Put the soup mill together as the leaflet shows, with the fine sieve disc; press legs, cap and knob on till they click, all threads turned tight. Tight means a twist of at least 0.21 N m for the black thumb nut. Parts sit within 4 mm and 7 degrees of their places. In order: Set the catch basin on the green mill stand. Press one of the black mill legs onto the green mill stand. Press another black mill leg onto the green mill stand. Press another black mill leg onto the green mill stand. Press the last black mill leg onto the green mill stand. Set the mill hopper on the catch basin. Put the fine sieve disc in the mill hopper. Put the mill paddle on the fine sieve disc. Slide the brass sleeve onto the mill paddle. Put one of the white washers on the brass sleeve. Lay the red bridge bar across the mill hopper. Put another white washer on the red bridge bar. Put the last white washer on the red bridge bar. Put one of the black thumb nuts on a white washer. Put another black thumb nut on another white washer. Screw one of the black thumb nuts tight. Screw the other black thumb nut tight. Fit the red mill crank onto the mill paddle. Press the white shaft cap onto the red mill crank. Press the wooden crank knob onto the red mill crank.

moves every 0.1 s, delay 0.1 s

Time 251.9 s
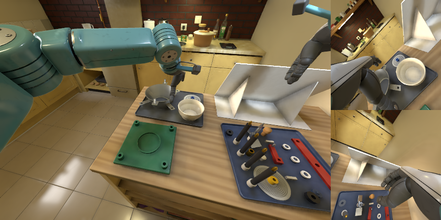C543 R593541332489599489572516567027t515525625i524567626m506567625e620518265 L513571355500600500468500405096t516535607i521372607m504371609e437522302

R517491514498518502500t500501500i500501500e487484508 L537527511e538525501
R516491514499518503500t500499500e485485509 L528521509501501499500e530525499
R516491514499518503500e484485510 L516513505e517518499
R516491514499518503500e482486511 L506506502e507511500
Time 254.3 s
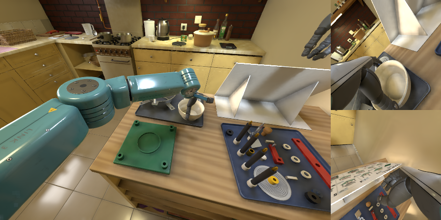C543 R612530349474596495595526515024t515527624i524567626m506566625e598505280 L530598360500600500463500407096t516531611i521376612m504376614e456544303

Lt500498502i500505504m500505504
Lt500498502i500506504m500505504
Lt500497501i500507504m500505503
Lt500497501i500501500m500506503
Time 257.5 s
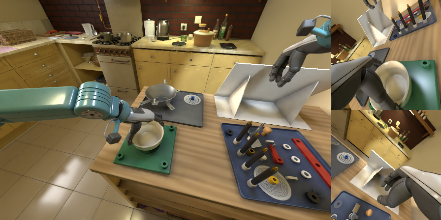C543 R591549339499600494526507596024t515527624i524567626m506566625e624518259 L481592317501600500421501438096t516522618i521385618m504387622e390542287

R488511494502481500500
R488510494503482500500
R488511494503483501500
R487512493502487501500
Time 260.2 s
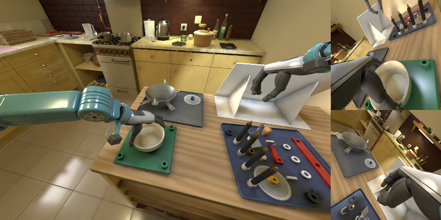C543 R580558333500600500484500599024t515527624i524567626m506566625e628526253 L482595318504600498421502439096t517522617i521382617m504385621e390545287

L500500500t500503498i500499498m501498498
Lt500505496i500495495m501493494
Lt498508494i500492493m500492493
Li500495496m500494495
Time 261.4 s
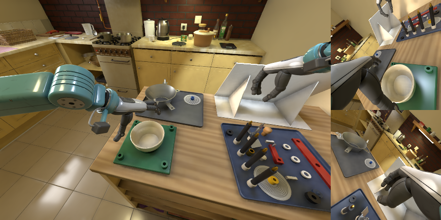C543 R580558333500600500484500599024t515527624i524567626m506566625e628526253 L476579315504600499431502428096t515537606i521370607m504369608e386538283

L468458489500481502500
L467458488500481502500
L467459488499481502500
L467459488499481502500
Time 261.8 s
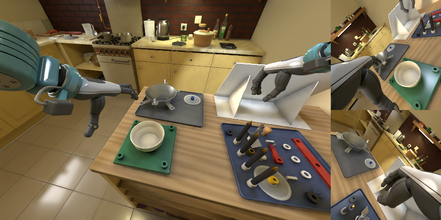C543 R580558333500600500484500599024t515527624i524567626m506566625e628526253 L462560310502600501454502411096t515537606i521370607m504369608e379528274

L467458489499481502500
L467459489499482502500
L470463490500486501500
L475469491500492501500
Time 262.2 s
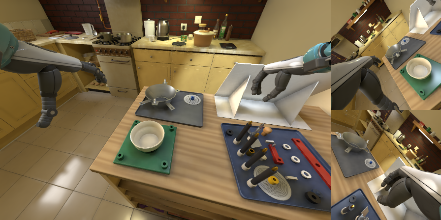C543 R580558333500600500484500599024t515527624i524567626m506566625e628526253 L448543305500600500479500402096t515537606i521370607m504369608e376522266

L484481495
L493491498
L498497500
hold
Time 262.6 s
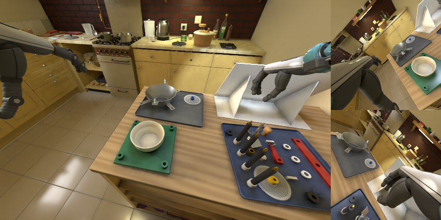C543 R580558333500600500484500599024t515527624i524567626m506566625e628526253 L442536303500600500483500401096t515537606i521370607m504369608e374520262

hold
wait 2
B500504496
B500514486
B501528472
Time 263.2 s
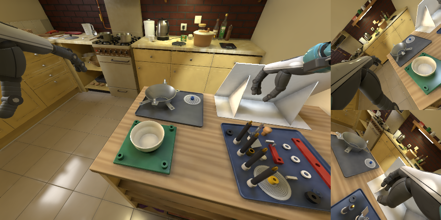C543 R580558333500600500484500599024t515527624i524567626m506566625e628526253 L442536303499600500483500401096t515537606i521370607m504369608e374520262

B502541458
B503551447
B504556441
B504558439
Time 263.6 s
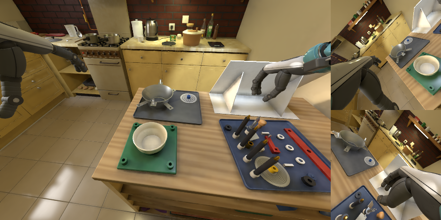C543 R580558333500600500484500599024t515527624i524567626m506566625e628526253 L442536303499600500483500401096t515537606i521370607m504369608e374520262

B504556441
B503551447
B502541457
B501528470
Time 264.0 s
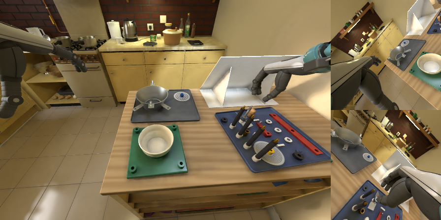C543 R580558333500600500484500599024t515527624i524567626m506566625e629526253 L442536303500600500483500401096t515537606i521370607m504369608e375520262

B501514485
hold
hold
hold
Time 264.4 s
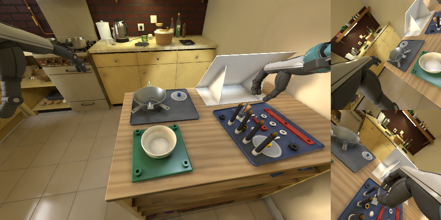C543 R580558333500600500485500599024t515527624i524567626m506566625e628526253 L442536303500600500483500401096t515537606i521370607m504369608e375520262

hold
hold
hold
hold
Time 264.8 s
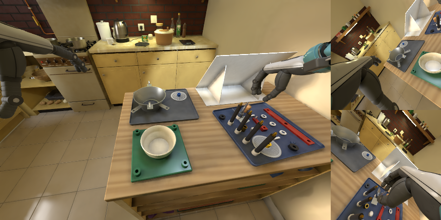C543 R580558333500600500484500599024t515527624i524567626m506566625e628526253 L442536303500600500483500401096t515537606i521370607m504369608e374520262

hold
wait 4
R500505504500492500500
R500510509501484500500
R501513511501481500500
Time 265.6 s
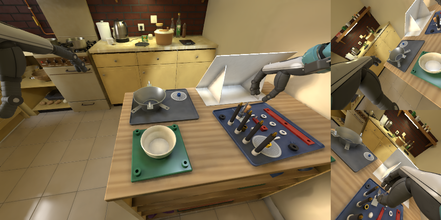C543 R580560334500600500477500597024t515527624i524567626m506566625e628526254 L442536303500600500483500401096t515537606i521370607m504369608e375520262

R500513511501481501500
R500512510501481501500
R500512510501481500500
R500512511501481500500
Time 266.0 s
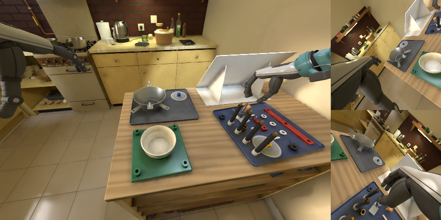C543 R580565339499600501451498587024t515527624i524567626m506566625e628529256 L442536303500600500483500401096t515537606i521370607m504369608e374520262

R500513511501481501500
R500513511501482501500
R500512510501484500500
R500509508501490500500
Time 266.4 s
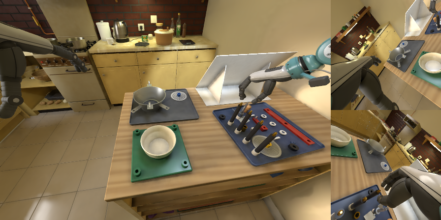C543 R580570344497600502429497571024t515527624i524567626m506566625e626532261 L442536303499600500483500401096t515537606i521370607m504369608e374520262

R500505505
R500502502
Re500496499
R500501500
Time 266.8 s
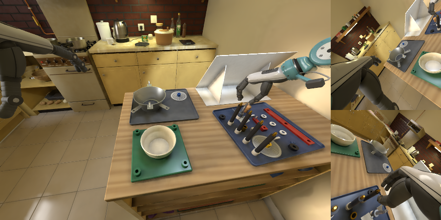C543 R580572346497600503425496566024t515527624i524567626m506566625e624533264 L442536303500600500483500401096t515537606i521370607m504369608e374520262

hold
hold
R495508500
R491518500
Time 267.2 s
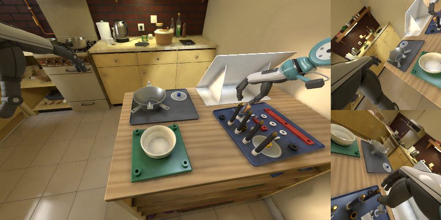C543 R580573346497600503425496566024t515527624i524567626m506566625e624532264 L442536303500600500483500401096t515537606i521370607m504369608e374520262

R493529500
R498535500t500502500i500497500m500497500
R500532499t500504500i500495500m500495500
R500524499t500504500i500494500m500495500
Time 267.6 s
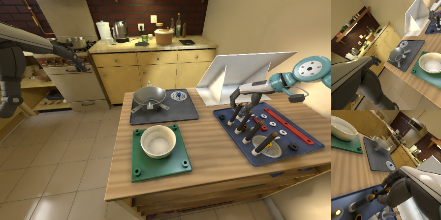C543 R577585346497600502425496566022t515528624i524565626m506564626e625536264 L442536303500600500483500401096t515537606i521370607m504369608e374520262

R500513500t500504500i500494500m500495500
Rt500504500i500494500m500495500
Ri500494500m500495500
R500500500t500499500i500494499m500499499
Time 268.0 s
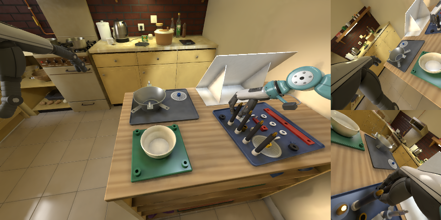C543 R577590346497600503425496566011t515532624i524558626m506559626e625538264 L442536303500600500483500401096t515537606i521370607m504369608e374520262

Ri500493499m500500499
Rt500508498i499497499m500496498
Rt501515496i498497498m500493498
Rt502516496i498497498 Lt501498503i500503503m500502501
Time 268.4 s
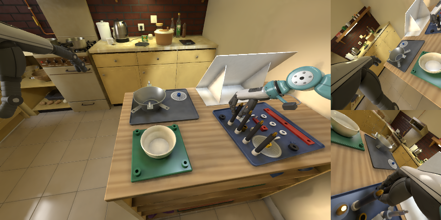C543 R577590346497600503425496566009t515532624i524554626m506557625e625538264 L442536303500600500483500401096t515537606i521370607m504369608e374520262

Rt502514496i498495498m500493497 Lt501491509i501510510m501507506
Rt501512496i499494498 Lt500484513i502517514m502515512
Ri499493498 Lt501480513i502519513m502518514
Lt502484509i502515508m501517511
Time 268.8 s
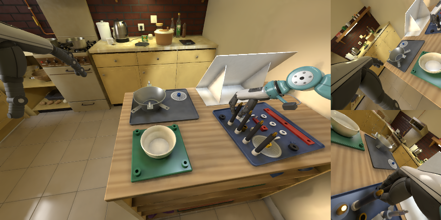C543 R577590346497600503425496566008t516534624i524555625m507557625e625538264 L442536303500600500483500401096t515525617i523382619m506380617e374520262

Lt500490504
hold
Lm500502500
R500498500 Lt499492502i500503501m500504500
R500491500 Lt500487501i500508501m500509499
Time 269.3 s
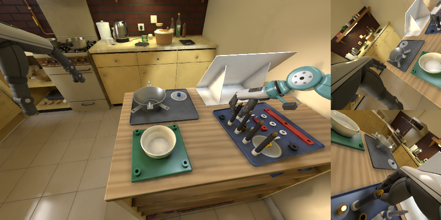C543 R577590346497600503425496566007t515533624i524554626m507557625e625538264 L442536303500600500483500401096t516512623i524394624m506393626e374520262

R498483500 Lt500485501i500513501m500512500
R488478498t501514496m499492497e497489504 Lt500488500i500512500m500512500
R475478496e495486506 Lt500489500i500511500m500513500
R462479494m499492496e493487509 Lt500488500i500512500m500512500
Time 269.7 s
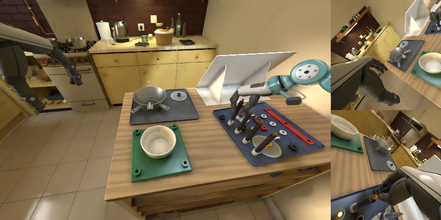C543 R575584345497600503425496566007t515533624i524554626m507557625e624536265 L442536303499600500483500401074t515496625i524407625m506406625e374520262

R455481493t502515495e490487513 Lt500487500i500512500m500512500
R451482493t502516495i498493497m499491496e488485514 Lt500489500i500511500m500512500
R450483493t502518494m499491496 Lt500491500i500512500m500512500
R450484492i498492497 Lt500492500i500512500m500512500
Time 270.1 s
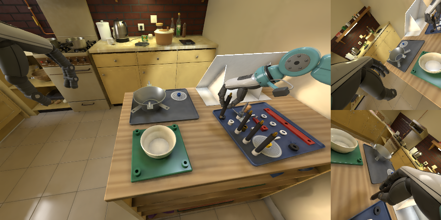C543 R557576342497600502425496566007t516534624i524554626m506556625e620529269 L442536303500600500483500401045t515482625i524422626m506421625e374520262

R450486492m500491495 Lt500497499i499503499m500502499
R449488492e476483520 Lt500501500i500502500m500501500
R448490492e473481520 Lt500501500
R449491492e470482520 Lt500493499i500505500m500505500
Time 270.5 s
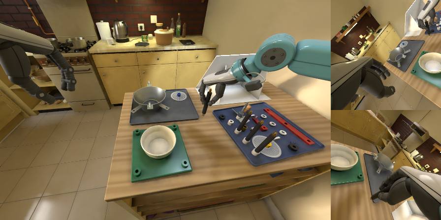C543 R536570339498600502425497566006t516534624i525554626m506556625e612523277 L442536303499600500483500401031t515476624i524430625m506429625e374520262

R449492491 Lt500498500i500502500m500502500
R448495491 Lt500496499i500503499m500502499
R448496492 Lt501490498i499505499m500504499
R448499493e459488517 Lt500499500i500501500m500501500
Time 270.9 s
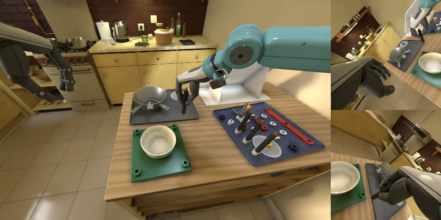C543 R513566335498600502425497566007t516534624i525554626m506556625e598516286 L442536303499600500483500401025t515473624i524434625m506433625e374520262

R448502492e457489515 Lt500495499i500503500m500503500
R448507492e457494514 Lt499506502i500497501m500498501
R449510492e456499513 Lt499505501
R452516492e458503511
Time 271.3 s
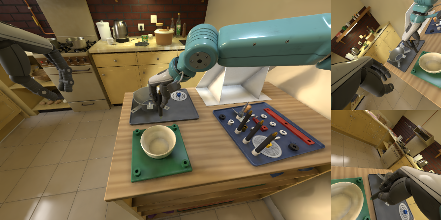C543 R491568331498600502425497566007t516534624i525554626m506556625e580512293 L442536303499600500483500401018t516468623i524437625m506435625e375520262

R455522493e458506509 Lt500502500
R464525495
R475525496
R487516498
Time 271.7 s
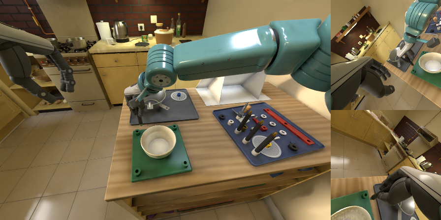C543 R472576328498600502425497566007t516534624i525554626m506556625e562515297 L442536303499600500483500401025t515473624i523434626m506433625e375520262

R495507499
R499502499
R500501500
hold
